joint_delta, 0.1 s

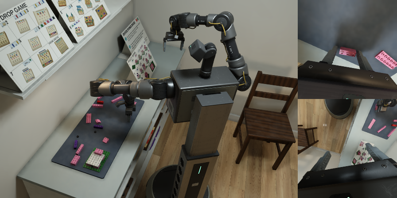R joints 155 -14 -133 84 -25 67 -155, 453 61 1299, 0 0 -100, 0 100 0, 110. L joints 64 65 -98 128 -71 -27 45, 313 378 828, 0 0 -100, 97 -26 0, 62. Torso joints 788. Base. Camera -1102 649 2266, 73 -21 -66, -22 -97 6

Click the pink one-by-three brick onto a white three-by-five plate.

R500500500500500500500500 L501495498502494495509460 B500500500
